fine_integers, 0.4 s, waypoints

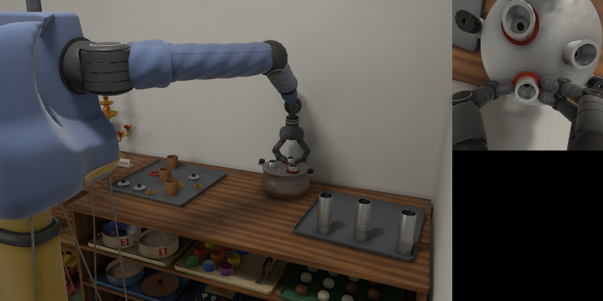R 974 -466 124, 1 0 -100, -26 97 0, 44, tips 0 -36 160, 15 31 160, -15 30 160. Base. Camera -838 -1066 823, 84 43 -32, 46 -89 -1
97448,-46615,12386,-4033,31057,-44,4448,0,-3634,16044,1517,3105,16031,-1517,3022,16008,0,0,0

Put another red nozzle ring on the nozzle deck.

97415,-46538,14063,-4034,31057,-49,5281,0,-4146,16800,1517,3624,16249,-1517,3534,16133,1,-1,1
